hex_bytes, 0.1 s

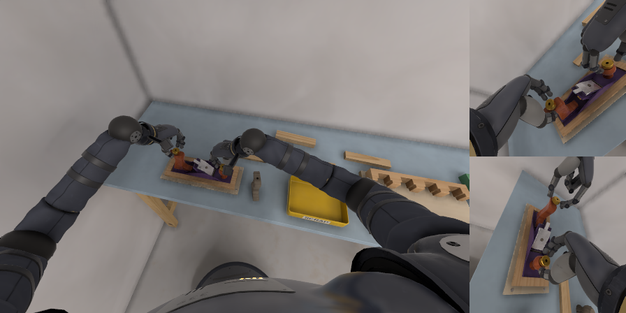R -44 590 374, 1 100 0, -84 1 54, 31, tips 15 23 124, 24 70 125, 6 70 125, -10 40 62, -21 39 56. L -213 538 412, 0 100 0, -42 0 -91, 33, tips 15 -23 124, 24 -71 125, 6 -70 125, -10 -40 61, -22 -39 55. Base. Head -9 55. Camera 679, 0 82 58, 100 0 0

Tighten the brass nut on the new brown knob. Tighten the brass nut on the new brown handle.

8007FE80580280059EAB68008008008008008008008008008008008007FB8028117F87F97FF80680659CA81800800800800800800800800800800800800800800813800800800800800
